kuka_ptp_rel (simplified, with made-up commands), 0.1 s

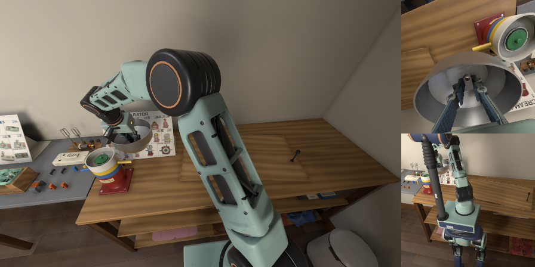R joints -29 36 23 84 -38 54 69, 526 387 280, 36 -2 -93, 4 100 -1, 22. Torso joints 419. Base. Camera 3 127 761, 74 -8 -67, -11 -99 0

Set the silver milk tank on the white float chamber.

PTP_REL {A1 -2.42, A2 2.31, A3 -0.11, A4 -3.89, A5 -0.44, A6 1.67, A7 0.05}
GRIP(0.0)
